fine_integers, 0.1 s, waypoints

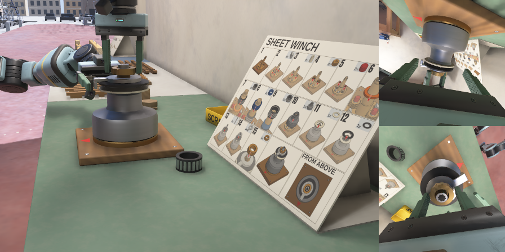R 581 -17 990, -1 0 -100, -94 34 0, 62. L 562 86 935, 20 -96 -20, 98 20 0, 110. Base. Camera 459 -929 1110, 29 92 -27, 96 -29 1
58142,-1716,98995,17979,-25692,-25,6174,56236,8627,93501,11853,14615,-9739,11000,0,0,0

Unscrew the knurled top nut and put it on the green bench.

58192,-1768,99007,17771,-25850,-65,6174,56149,8569,93547,11849,14638,-9765,11000,-29,-27,5
